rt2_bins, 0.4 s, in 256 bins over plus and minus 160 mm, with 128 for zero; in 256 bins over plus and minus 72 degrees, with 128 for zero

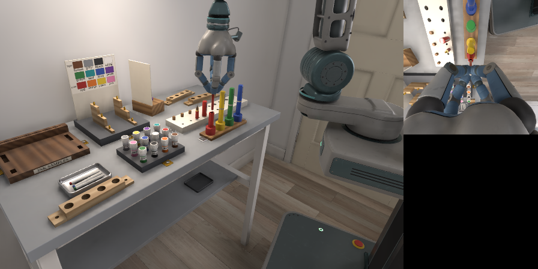R 496 184 164, 0 0 -100, -52 85 0, 1, tips 0 -9 158, 9 0 157, 0 11 158, -11 0 158. Base. Camera 173 850 408, 41 -77 -48, -87 -49 4

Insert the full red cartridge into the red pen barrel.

0 128 130 119 128 128 128 255 128 128 128 128 128 128 128 128 128 129 128 128 128 128 128
